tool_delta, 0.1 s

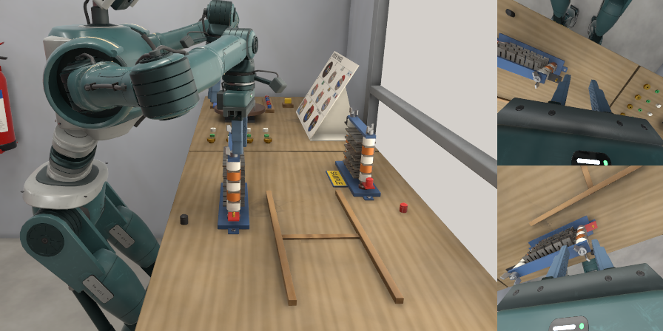R -15 305 985, 1 100 0, -16 0 -99, 44. L -89 257 1256, -10 99 -3, -21 1 98, 36. Base. Camera 490, 0 34 94, 100 -1 0

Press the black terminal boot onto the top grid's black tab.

R539496512500504496500 L514488513502506481500 B500500500
